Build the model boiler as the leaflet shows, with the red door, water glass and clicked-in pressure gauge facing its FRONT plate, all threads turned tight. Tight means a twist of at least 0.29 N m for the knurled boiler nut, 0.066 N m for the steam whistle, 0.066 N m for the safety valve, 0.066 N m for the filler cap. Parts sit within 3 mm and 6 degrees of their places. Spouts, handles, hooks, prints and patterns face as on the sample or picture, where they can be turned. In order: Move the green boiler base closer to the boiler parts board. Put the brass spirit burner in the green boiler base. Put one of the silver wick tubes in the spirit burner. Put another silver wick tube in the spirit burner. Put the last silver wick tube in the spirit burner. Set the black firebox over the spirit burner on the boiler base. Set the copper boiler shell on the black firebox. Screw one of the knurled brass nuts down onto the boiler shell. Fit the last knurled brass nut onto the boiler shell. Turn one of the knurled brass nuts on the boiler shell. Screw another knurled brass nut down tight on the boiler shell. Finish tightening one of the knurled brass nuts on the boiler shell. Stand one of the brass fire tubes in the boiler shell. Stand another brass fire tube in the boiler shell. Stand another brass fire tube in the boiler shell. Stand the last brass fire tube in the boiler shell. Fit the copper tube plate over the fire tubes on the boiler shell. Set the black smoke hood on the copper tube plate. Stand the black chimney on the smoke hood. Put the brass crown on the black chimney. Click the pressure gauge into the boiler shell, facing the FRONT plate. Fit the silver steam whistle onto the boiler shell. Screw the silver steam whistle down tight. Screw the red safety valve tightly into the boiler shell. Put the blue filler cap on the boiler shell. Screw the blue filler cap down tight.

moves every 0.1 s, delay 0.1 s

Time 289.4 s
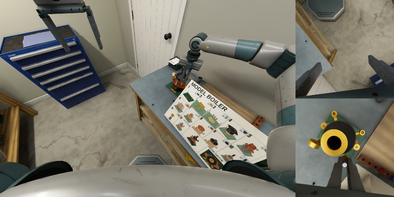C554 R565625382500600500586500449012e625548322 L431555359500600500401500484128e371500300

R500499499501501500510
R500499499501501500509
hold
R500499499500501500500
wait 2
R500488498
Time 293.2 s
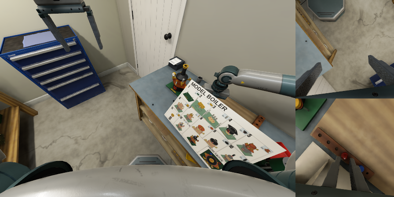C554 R596645342500600500593500463024e656555285 L431555359500600500401500484128e371500300

R500518499
R500519499
R500517499
R500514499
R500508499
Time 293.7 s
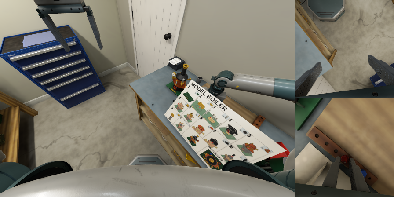C554 R596653343500600500593500463024e655558287 L431555359500600500401500484128e371500300

hold
R499500499
R499499499500500500495
hold
R500499499500500500495
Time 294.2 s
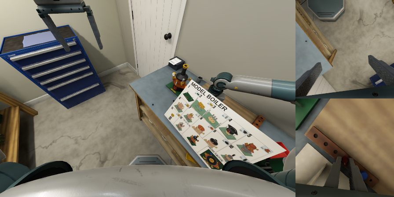C554 R596654343500600500593500463019e655559287 L431555359500600500401500484128e371500300

hold
R500499499501500500496
hold
R499499499500500500497
hold
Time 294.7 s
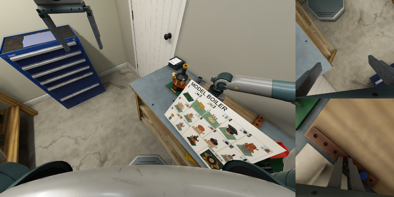C554 R596654343500600500593500463011e655559287 L431555359500600500401500484128e371500300

R499499499500500500497
R500499499500500500497
R500499499500500500497
hold
R499499499500500500497
hold
R499498499
R500490499
R500479499
R499463499
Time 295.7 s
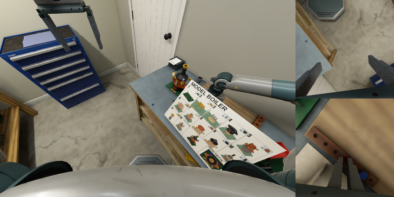C554 R596654342500600500593500463011e655559287 L431555359500600500401500484128e371500300

R499451499e503480497
R499443500
R499442501500499500500
R498449508500497500500
R495458516500494500500
